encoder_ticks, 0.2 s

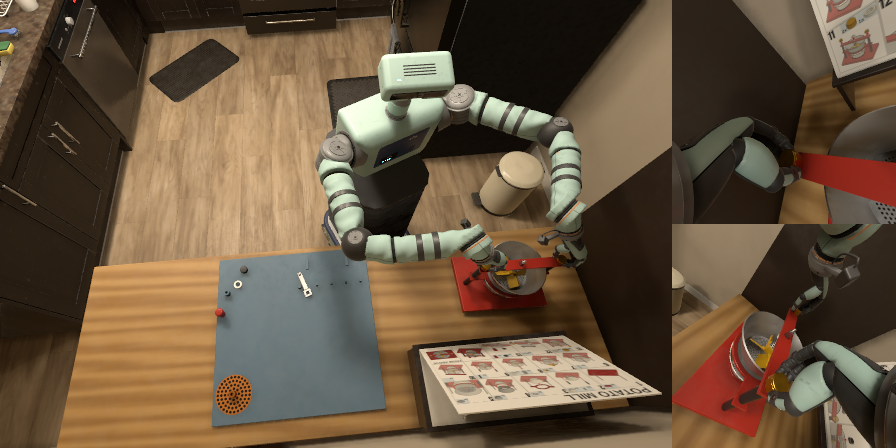R joints 96 40 -61 84 108 -78 33, 563 15 210, 0 -1 -100, 58 81 -1, 19, tips 12 25 104, 18 57 105, 3 55 104. L joints 98 55 -72 79 96 -101 102, 650 222 210, -1 1 -100, -91 -42 1, 18, tips 13 -24 104, 20 -55 105, 4 -55 104. Torso joints 229. Base. Camera 665 -517 1207, -38 19 -90, 46 89 -1
3135,2501,1352,3001,3277,1159,2419,19,12,25,104,18,57,105,3,55,104,3167,2674,1223,2949,3136,902,3207,18,13,-24,104,20,-55,105,4,-55,104,229,0,0,2048

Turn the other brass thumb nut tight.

3211,2512,1247,3072,3152,1123,2845,5,14,33,101,17,49,103,4,54,104,3090,2721,1324,2964,3133,1072,2821,4,15,-45,97,17,-42,101,4,-48,103,229,0,0,2048
